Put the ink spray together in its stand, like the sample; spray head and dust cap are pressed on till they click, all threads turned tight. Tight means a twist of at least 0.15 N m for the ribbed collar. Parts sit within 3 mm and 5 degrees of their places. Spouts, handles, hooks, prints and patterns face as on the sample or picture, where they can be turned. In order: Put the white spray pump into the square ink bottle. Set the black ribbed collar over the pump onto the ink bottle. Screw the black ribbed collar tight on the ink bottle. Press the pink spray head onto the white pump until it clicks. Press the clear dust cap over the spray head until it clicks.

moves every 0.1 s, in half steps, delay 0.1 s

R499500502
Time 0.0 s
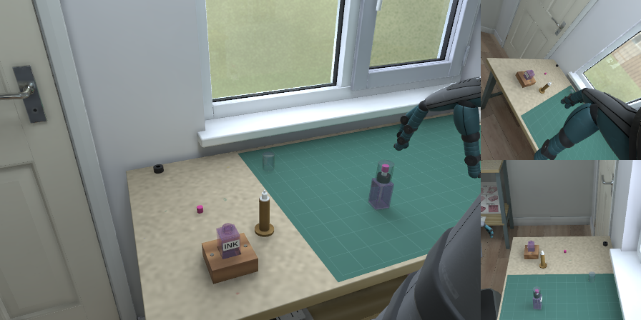C528 R564555355500600500443500582081t513490603i518589604m503590605e533508273

Rm500499500
Ri498500500m500484499
Ri496500500m500463488
Ri496500500m501452468
Ri497500500m502463463
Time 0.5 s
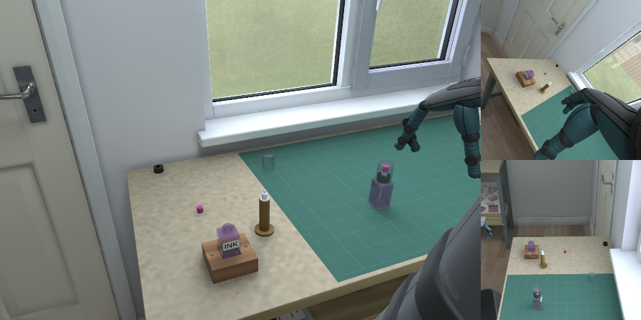C528 R564555355500600500443500582069t513490603i515589604m504554594e533508273

Rm501483472
hold
Rm500498494
Rm500500496
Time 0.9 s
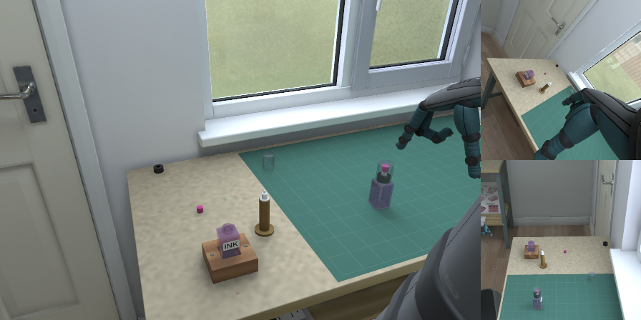C528 R564555355500600500443500582061t513489603i513589604m505537566e533508273

R493504510t500506501i500495501
R480514520500498500500t500511501i500489501
R460528540500496500500t500512501i500488501
R441544561500494500500t500513500i500487500
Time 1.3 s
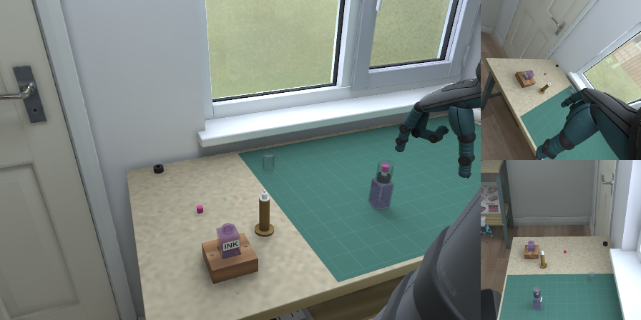C528 R560557359500600500442500582044t513500605i513577605m505537563e533508274

R426556577500492500500t500512500i500487500
R419560587500490500500t500512500i500488500e494496555
R418562589500490500500t500513500i500488500e523506549
R418562589500488500500t500511500i500495500
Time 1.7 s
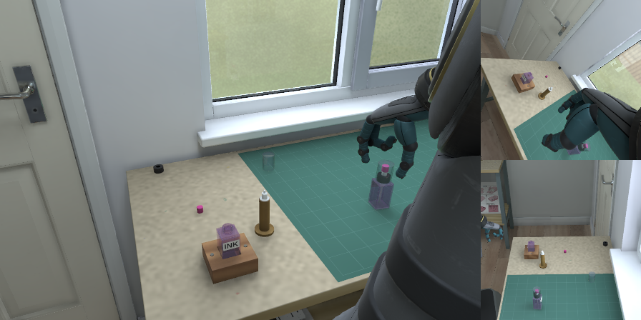C528 R549566370500600500438500579025t513513605i513564605m505537563e532507283

R416564587500488500500t500508500i500495500
R415566589500488500500t500502500i499496500
R414568591501488498500t500499500i500499500
R414568591501488498500t501511497i501488497m501500498
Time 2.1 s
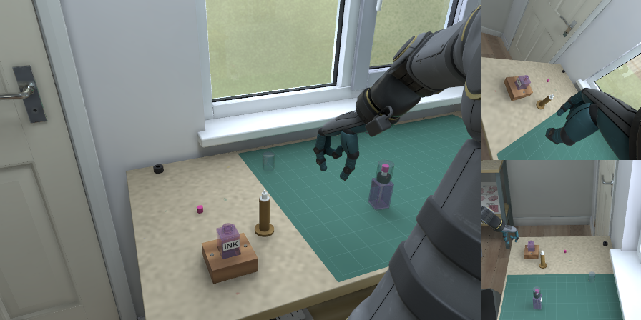C528 R533578386500600500432500574017t513519605i513559605m505537563e543512292

R414566591501488498500t500502500i500498500m501500500
R414566591502488501500t501510498i501490498m500500499
R416564587502490501500t499498501i499503501m500500501
R420562583502492501500t499497501i499504501e493548594
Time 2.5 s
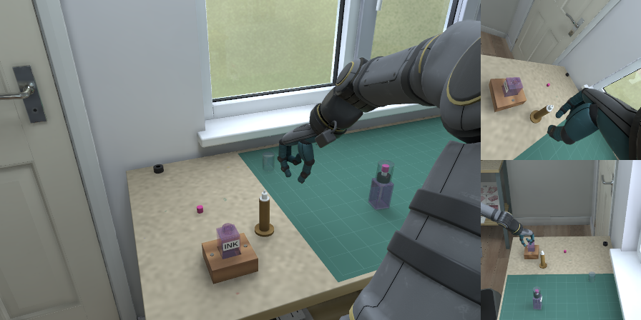C528 R519589401500600500427500569007t513526604i513553604m505537562e548520308

R433550568501494498500
R452536549
R473522530t500498500i500501500
R487512515
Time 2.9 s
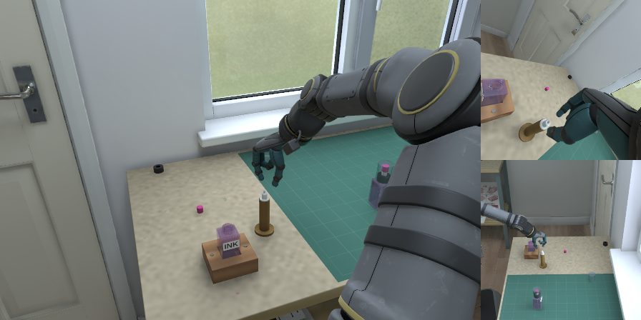C528 R511594409500600500426500567013t513521605i513558605m505537563e545525319

R494504508
hold
hold
hold
R499512502
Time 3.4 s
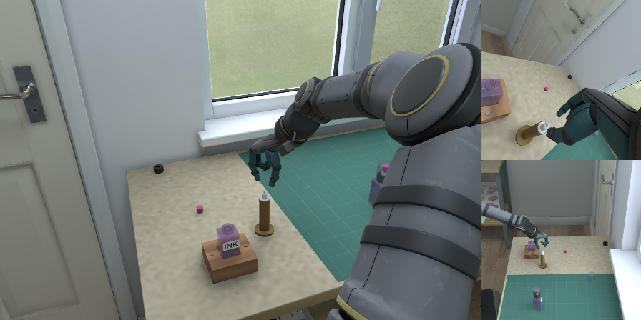C528 R511595409501600500426500567014t513521605i513558605m505537563e545526320

R499524504
R498538506
R498542506t500504500i500497500
R499538502t500506500i500495500
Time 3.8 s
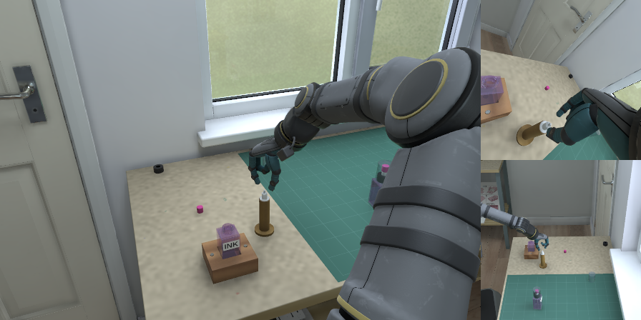C528 R511600410500600500426500567013t513521605i513557605m505537563e546528322

R499528502i500495500
R500516500t500505500i500495500
Rt500505500i500495500
R500502500t500505500i500495500
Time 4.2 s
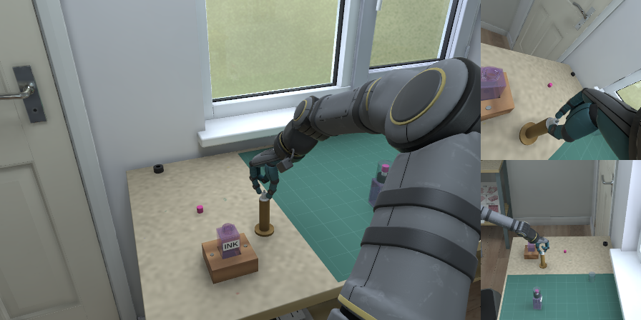C528 R511604410500600500426500567004t513527605i513551606m505537563e546530323

Rt500499500i501494500
Rt500503499i500497499
Rt501508497i502492497m500500498
Rt502515495i502489495m500500497
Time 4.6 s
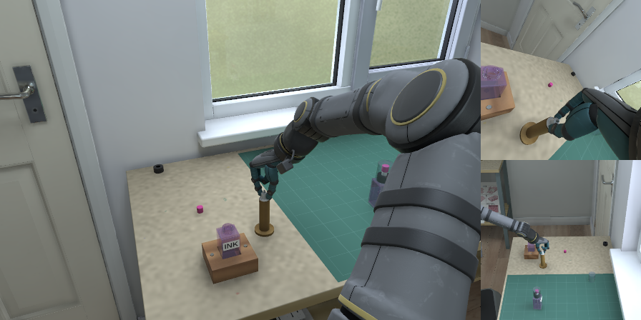C528 R511604410500600500426500567003t513528605i513549606m505537562e546530323

Rt501515495i502487495
Rm500500497
Rm500500497
R499490502t502514495
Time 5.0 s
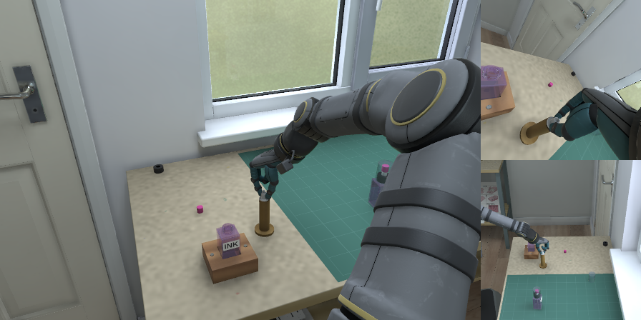C528 R511604410500600500426500567001t512529604i513549605m506537559e546530323

R499474502m500500497
R499442502
R500406500
R491390489t502513496m500500498
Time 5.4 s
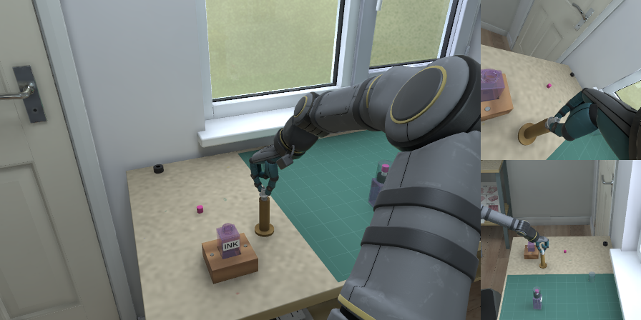C528 R511598410500600500426500567001t513530604i513549605m506537556e545527321

R475392467e470448453
R455414440e464438437
R434444414m500501498e458434422
R424470400499498502500e454438417
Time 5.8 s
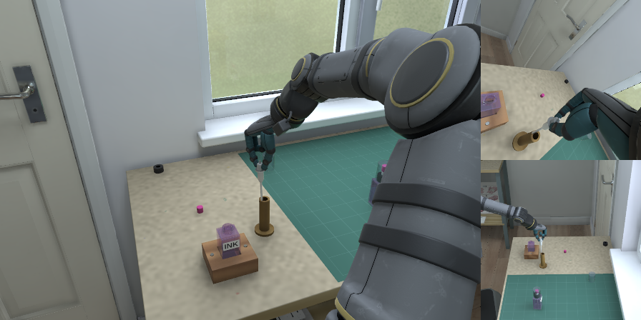C528 R506581404500600501426500567001t513529604i513549605m506537554e540518311

R422488396
R433500412
R453512439
R473516466
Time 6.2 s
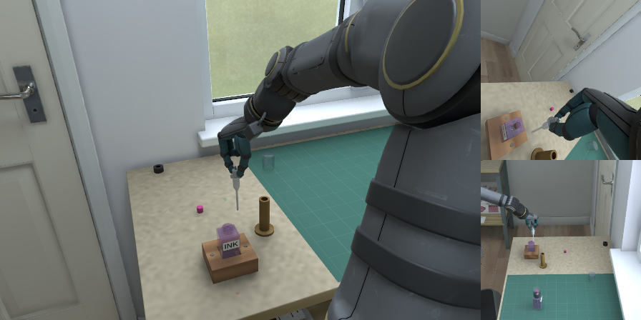C528 R493579387500600501426500567001t513529604i513549605m506538553e532510299

R487512483
hold
hold
hold
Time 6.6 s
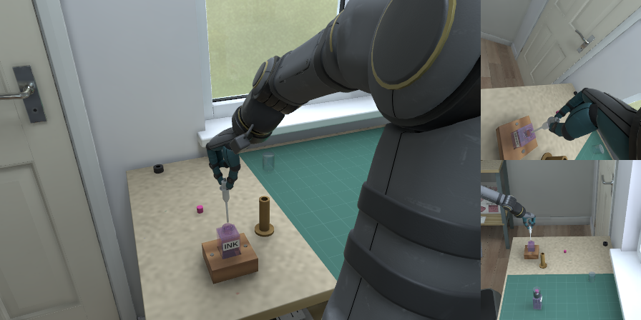C528 R492581385500600500426500567001t513529604i513549605m506538553e531509297

hold
R499508502
R499520502
R499540502
R499556502
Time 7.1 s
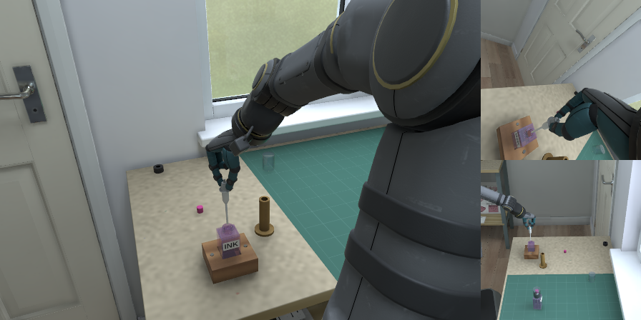C528 R492584385500600500426500567001t513529604i513549605m506538553e533510299

R498566499
R500566497
R500558497
R498546499
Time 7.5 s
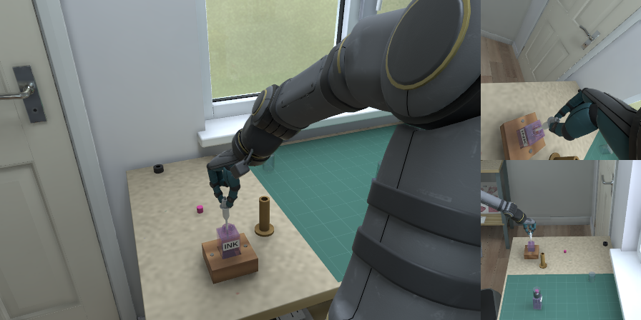C528 R492594384500600500426500567001t513529604i513549605m506538553e536513303

R500538500
R500532500
R500528500
R498524499
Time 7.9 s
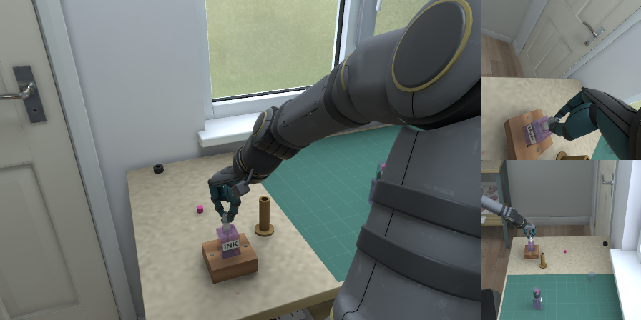C528 R492600384500600500426500567001t513529604i513549605m506538553e538514306

R500516500
hold
hold
R499502502
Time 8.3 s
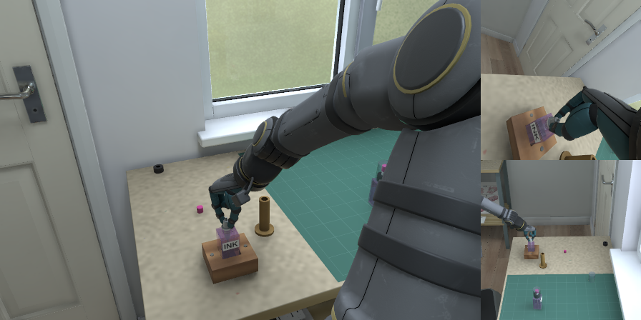C528 R492602384500600500426500567001t513529604i513549605m506538553e539515307

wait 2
Rt502512496i502490496
Rt501501500i500502501m500496507
Rt500483503i502520503m499504532
Rt499468501i504533501m498531549
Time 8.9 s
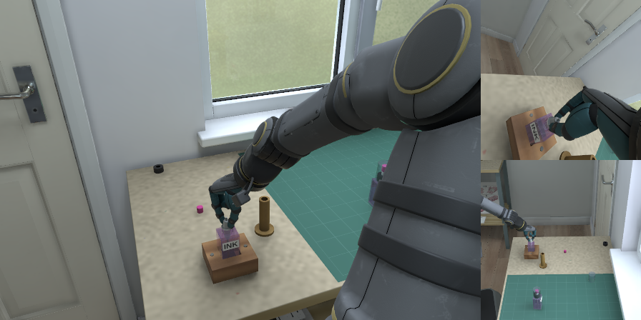C528 R492602384500600500426500567004t513527605i513554607m504534562e539515307

Rt500466499i504529499m500549543
Rt500475497i503518498m502548523
Rt501485497i502510498m500529505
Ri503508498m500513500
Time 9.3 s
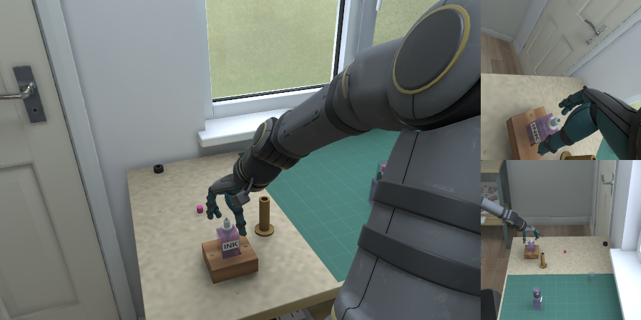C528 R492602384500600500426500567079t513493604i518584606m505584606e539515307

R500500500
hold
R500496500
R500484500e493482500
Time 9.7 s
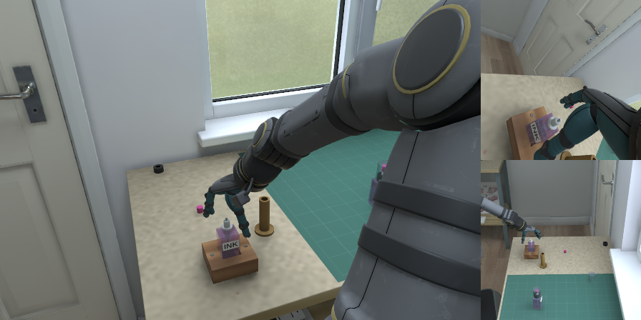C528 R492602384500600500426500567081t513490603i520589605m505589606e539515307

R499466502e493464500
R499448502e494448498
R500438500e496442495
R500436500e496442495
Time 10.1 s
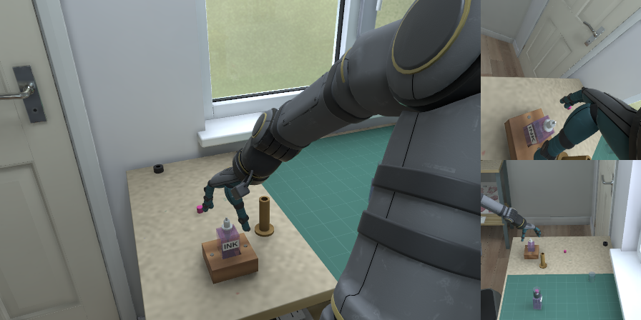C528 R492596384500600500426500567081t513490603i520589605m505589606e538508307

R500442500e500444497
R499458502e502450507
R500476500e504468508
hold
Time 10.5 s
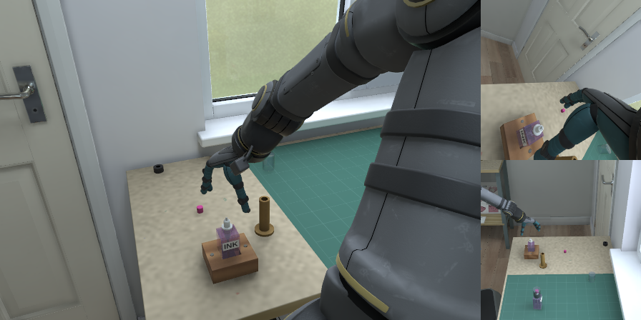C528 R492587384500600500426500567081t513490603i520589605m505589606e538500307

hold
hold
hold
B501496500
B504488500
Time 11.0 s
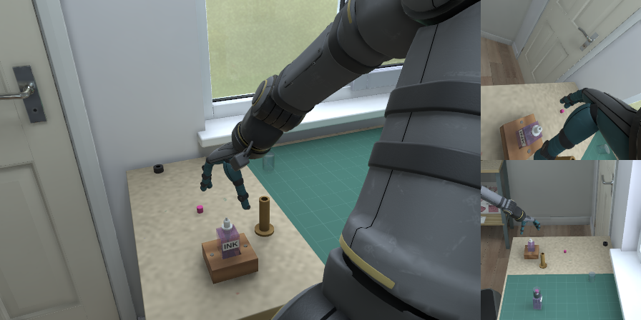C528 R492587384500600500426500567081t513490603i520589605m505589606e538499307

R502500504 B508477500
B512466500
B515456500
B518448500
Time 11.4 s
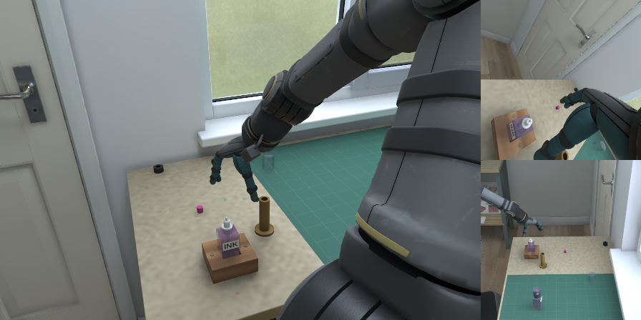C528 R498587393500600500426500567081t513490603i520589605m505589606e547499319

B520443500
B522439500
B522437500
B522437500
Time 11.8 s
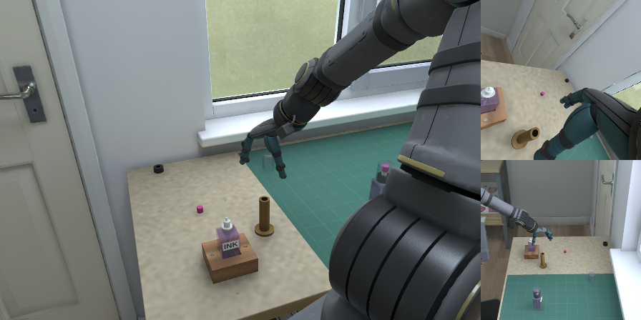C528 R516587418500600500426500567081t513490603i520589605m505589606e563499341

B521440500
B519444500
B517450500
B514459500
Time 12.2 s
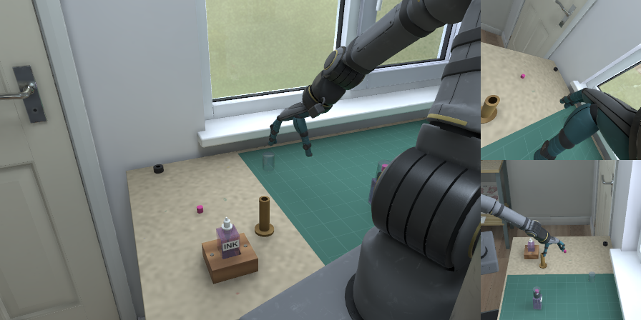C528 R532587438500600500426500567081t513490603i520589605m505589606e578499361

B511469500
B507479500
B504490500
B507495503
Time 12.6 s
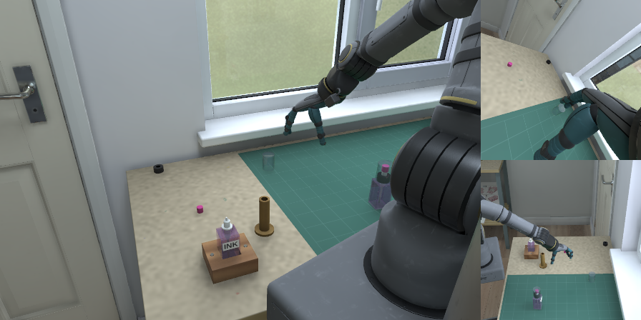C528 R538587447500600500426500567081t513490603i520589605m505589606e584499370

B518493511
B533486520
B545481526
B551478529
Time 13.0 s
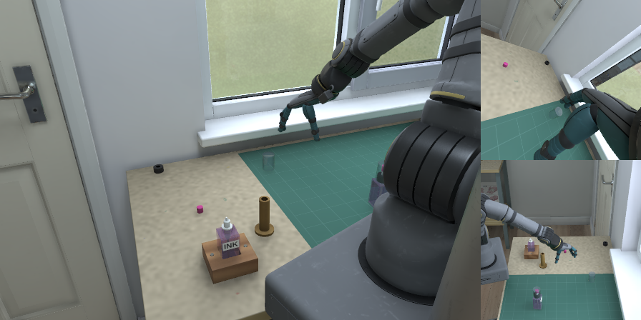C528 R529587458500600500422500563081t513489603i520589605m505589606e579499383

B551479530
B545481527
B535486521
B520491512
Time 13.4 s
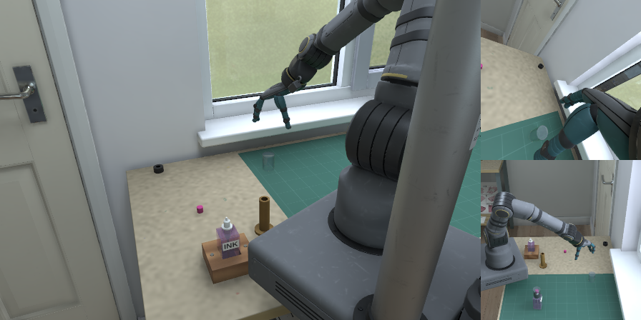C528 R516587474500600500418500557081t513489603i520589605m505589606e570499404

hold
hold
hold
hold
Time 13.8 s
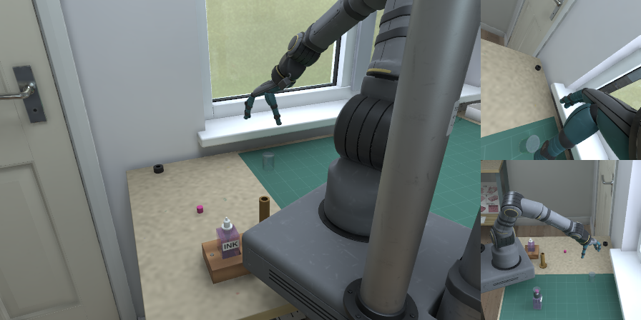C528 R513587475500600500417500556081t513489603i520589605m505589606e570499406

hold
R483506503500498500500t499509502i500495501m500496500
R463514503500496500500t499515502i500489501m500490500
R431526506500492500500t500515501i500488501m500489500
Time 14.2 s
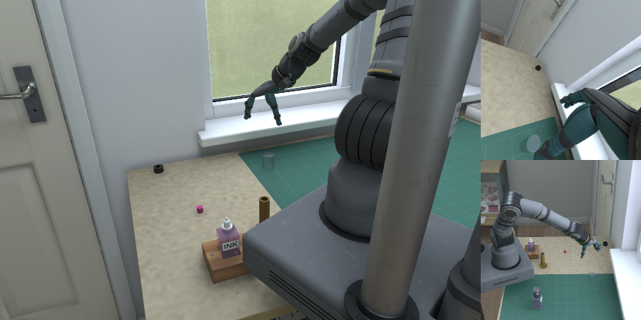C528 R512587476500600500417500556080t513493604i520585606m505587606e569500407

R405536507500488500500t500511500i500492499m500489500
R387542509500484500500t500508499i500493499m500489499
R377546509500480500500t500504499i500491499m500489499
R375548508500478500500t500505500i500496500m500495500
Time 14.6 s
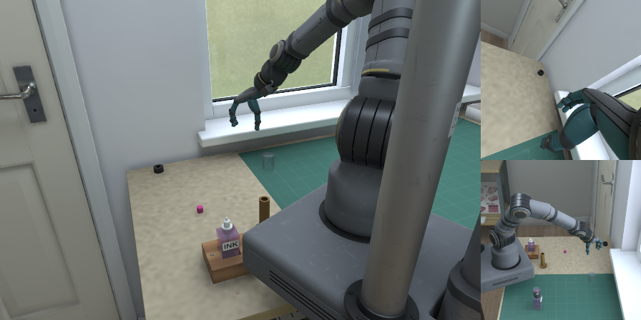C528 R494594477500600500412500548050t513509604i520571605m505571605e561505417

R374548509500476500500t500504500i500495500m500495500
R375548508500476500500i500499500m500499500e434566566
R375548508502474501500t500507500i500496500m500497500e438576564
R377548509502474501500t500499500i500499500m501500500e440588562
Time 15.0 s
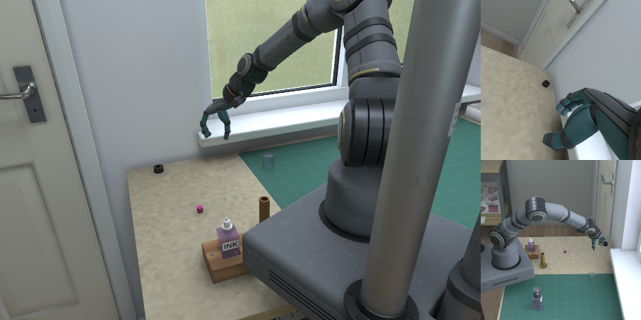C528 R476601478500600499407500537043t513512604i520568605m505567605e550515429

R376546511502476501500t500505500i500497500m500497500e437598556
R376546511502478501500t500499500i500499500m500499500e432610549
R379546510502480501500t500499500e425612534
R384544509502484501500e415608517
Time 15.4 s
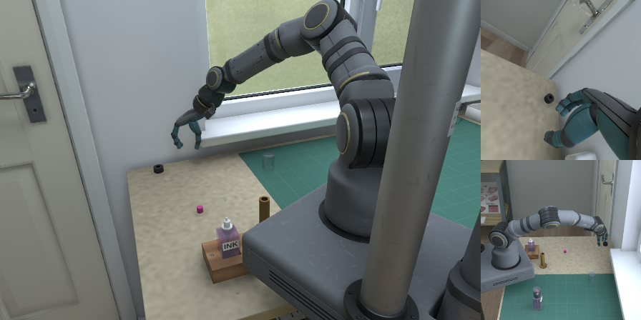C528 R452610480500600499402500522039t513514605i520565605m505566605e538532437

R394540509502488501500
R418530507500492500500
R444520506
R470510503
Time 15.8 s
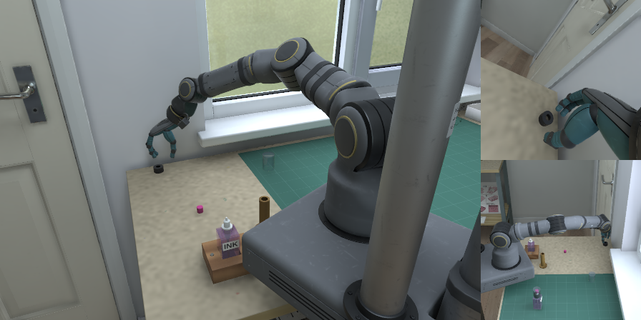C528 R438615481500600499401500517040t513513605i520565605m505566605e525547436

R486504502502500501500
hold
hold
hold
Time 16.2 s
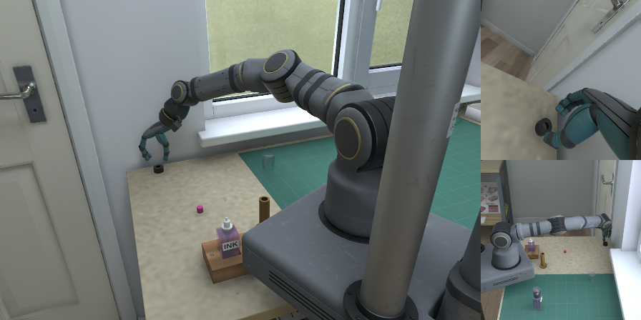C528 R436616481500600500401500516040t513513605i520565605m505566605e523548436

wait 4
R500498500
hold
hold
R502510501
R502522501
R502536501
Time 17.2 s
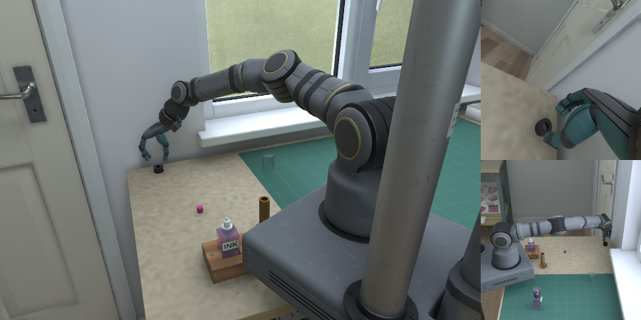C528 R436618481500600500401500516040t513513605i520565605m505566605e523549436

R501542498t500503500i500497500m500497500
R500538500t500505500i500495500m500495500
R502530501i500495500
R502518501t500504500i500495500m500495500
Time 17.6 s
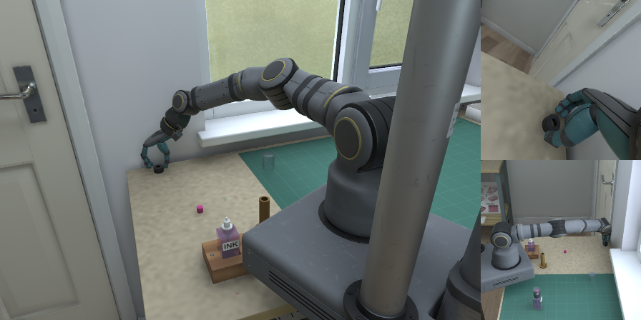C528 R436624481500600500401500516032t513517605i520561605m505562605e522553436

Rt500504500i500495500m500495500
Rt500504500i500495500m500495500
Rt500504500i500495500m500495500
Rt500499500i500499500m500495500
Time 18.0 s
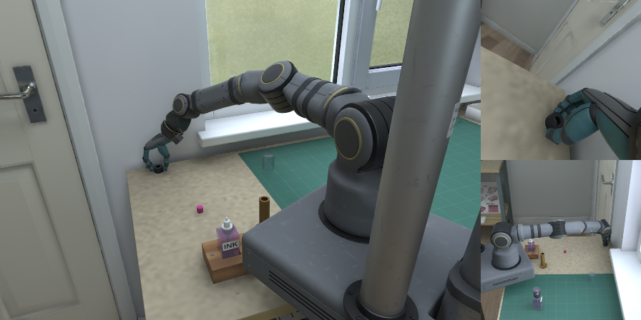C528 R436625481500600500401500516025t513519605i520557606m505556605e522554436

Rt500505499i500497499m500498499
Rt501515496i499494498m500495498
Rt502524493i499490497m500493496
Rt502518495i499492498m500494497
